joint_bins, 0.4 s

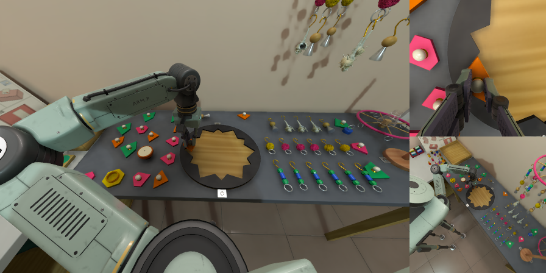R joints -57 109 74 119 -114 -94 -40, 615 -50 65, 0 0 -100, -43 -90 0, 16. Torso joints 609. Base. Head -13 45. Camera 236 -19 462, 69 -16 -70, -23 -97 0

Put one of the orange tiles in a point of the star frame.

130 125 134 131 133 131 127 0 128 128 128 128 128 128
